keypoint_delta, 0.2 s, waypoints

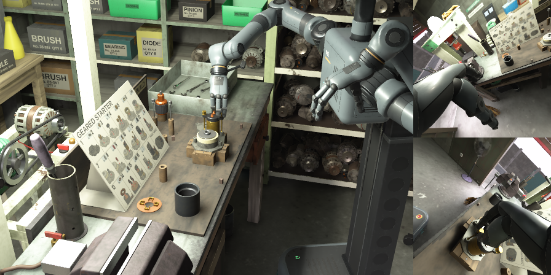R 52 885 1747, 0 100 -4, -9 -4 -99, 6, tips 14 36 123, 25 59 124, 6 59 123, -13 40 62. L 329 599 1193, 0 100 -1, 100 0 8, 96, tips 17 13 122, 29 -106 123, 6 -107 125, -18 -107 121. Base. Camera 1848, 0 49 87, 100 1 0

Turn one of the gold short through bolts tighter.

R502499499502500492493500507t506518493i499492497m500494498r500500497 L500500500 B500500500
